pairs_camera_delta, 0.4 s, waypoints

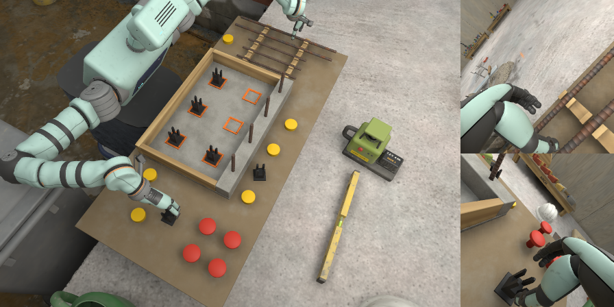R -189 160 973, 0 47 88, 90 39 -21, 53, tips 13 6 105, 18 72 106, 3 72 105. L 271 -495 1351, -5 55 83, -47 72 -51, 52, tips 12 -7 104, 18 -72 105, 3 -71 106. Base. Camera 1217, 0 -47 -88

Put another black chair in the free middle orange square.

R: position x=-1 y=+5 z=+1 rotation rx=-0.4 ry=+0.0 rz=+0.0 grip=+1 index index_x=+0 index_y=+0 index_z=+0 middle middle_x=+0 middle_y=+0 middle_z=+0 | L: position x=+0 y=+0 z=+0 grip=+1 thumb thumb_x=+0 thumb_y=+0 thumb_z=+0 index index_x=+0 index_y=+0 index_z=+0 middle middle_x=+0 middle_y=+0 middle_z=+0
